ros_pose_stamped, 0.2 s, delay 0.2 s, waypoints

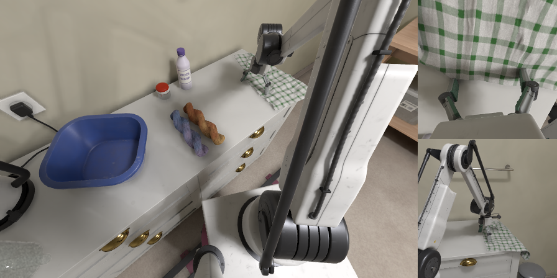R 636 -176 821, 0 -1 -100, -82 -57 1, 126. Camera 46 186 1386, 51 -11 -86, -21 -98 0
pose: {position: {x: 0.6364, y: -0.1764, z: 0.8215}, orientation: {x: 0.885, y: -0.466, z: 0.001, w: 0.003}}
gripper: {position: 0.1260}

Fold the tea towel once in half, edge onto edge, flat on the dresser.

pose: {position: {x: 0.6163, y: -0.1363, z: 0.8195}, orientation: {x: 0.884, y: -0.467, z: 0.000, w: 0.002}}
gripper: {position: 0.1257}
